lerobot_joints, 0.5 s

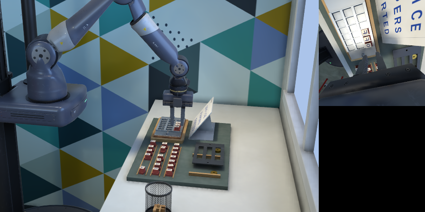R joints -10 56 82 1 41 -84, 540 84 92, 0 1 -100, 100 6 0, 25. Torso joints 531. Base. Camera 736 -1554 785, -15 92 -36, 99 17 2
{"j1.pos": -9.7, "j2.pos": 56.5, "j3.pos": 82.1, "j4.pos": 0.7, "j5.pos": 41.5, "j6.pos": -84.5, "grip.pos": 23, "t1.pos": 530.9, "forward.pos": 0.0, "left.pos": 0.0, "turn_left.pos": 0.0}

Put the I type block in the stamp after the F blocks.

{"j1.pos": 7.4, "j2.pos": 57.1, "j3.pos": 80.8, "j4.pos": 0.1, "j5.pos": 42.3, "j6.pos": -106.7, "grip.pos": 23, "t1.pos": 530.8, "forward.pos": 0.0, "left.pos": -0.1, "turn_left.pos": 0.0}
